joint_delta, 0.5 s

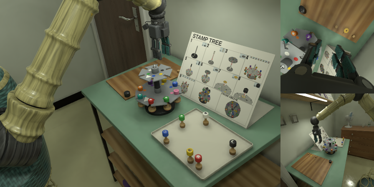R joints 140 8 24 85 -24 -62 -60, 823 -97 205, -1 0 -100, 100 -7 -1, 44. Torso joints 498. Base. Camera -14 -983 779, 51 67 -54, 73 -67 -15

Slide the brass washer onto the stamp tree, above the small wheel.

R376437499374508519520500 B500500500
